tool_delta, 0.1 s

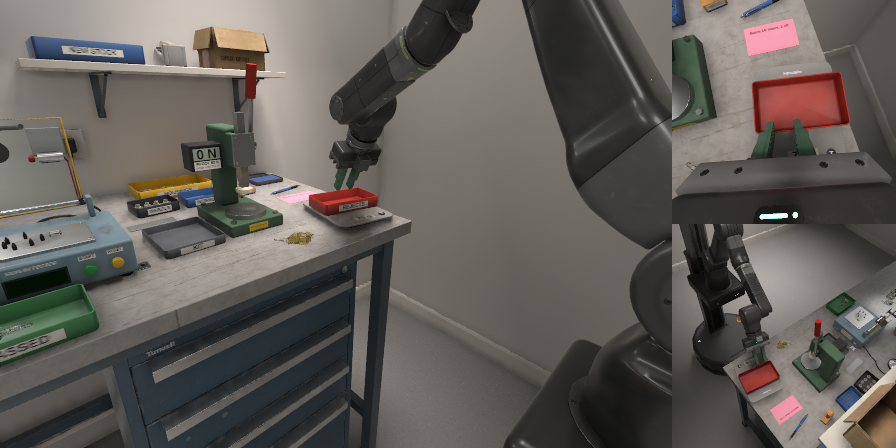R 25 226 854, -24 88 42, 86 0 51, 26. Camera 324, 1 37 93, 100 -2 0

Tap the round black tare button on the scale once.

R476541494498499504474
